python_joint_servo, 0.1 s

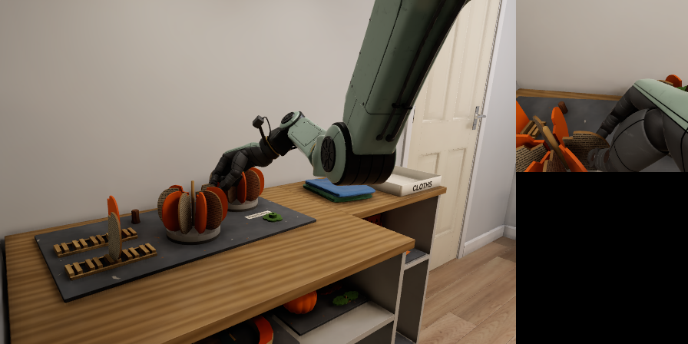R joints 26 22 75 48 -76 -13, 678 -74 115, 0 66 -75, 100 -4 -3, 4, tips 20 39 149, 21 73 150, 8 52 89, -13 48 80. Torso joints 729. Base. Camera -109 386 386, 77 -59 -24, -60 -80 2
arm.servo_j([0.460, 0.378, 1.301, 0.835, -1.320, -0.219])
arm.gripper.move(0.004)
arm.move_thumb(0.020, 0.039, 0.149)
arm.move_index(0.021, 0.073, 0.150)
arm.move_middle(0.008, 0.052, 0.089)
arm.move_ring(-0.013, 0.048, 0.080)
torso.move(0.729)
base.move(0.000, 0.000, 0.000)

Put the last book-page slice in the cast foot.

arm.servo_j([0.480, 0.398, 1.311, 0.835, -1.354, -0.209])
arm.gripper.move(0.005)
arm.move_middle(0.008, 0.052, 0.090)
